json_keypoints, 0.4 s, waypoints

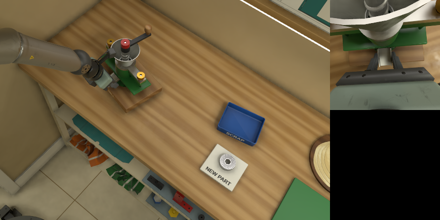R 699 14 56, 48 -12 -87, -24 -97 0, 36. Base. Camera 228 -472 1052, 44 23 -87, 60 -79 10
{"arm": {"points": [641.8, 28.3, 160.2, 705.8, 41.5, 55.7, 692.5, -12.8, 55.6]}, "base": [0.0, 0.0, 0.000]}

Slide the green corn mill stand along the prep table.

{"arm": {"points": [603.8, 27.2, 161.9, 660.7, 22.8, 55.9, 655.5, 3.1, 55.8]}, "base": [0.0, 0.1, 0.000]}
